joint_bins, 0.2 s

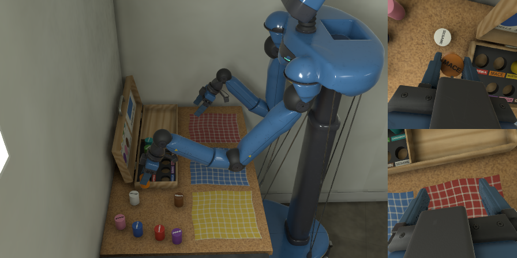R joints 9 -10 143 5 -99 -7, 436 -251 959, 57 0 -82, 0 -100 0, 94. L joints 2 31 89 1 -98 -2, 674 236 941, 38 0 -93, 0 -100 0, 39. Torso joints 651. Base. Camera 513 1513 2154, -3 -80 -60, -100 3 1

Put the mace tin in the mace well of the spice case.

128 128 128 128 128 128 255 113 128 128 122 128 142 94 128 128 128 128
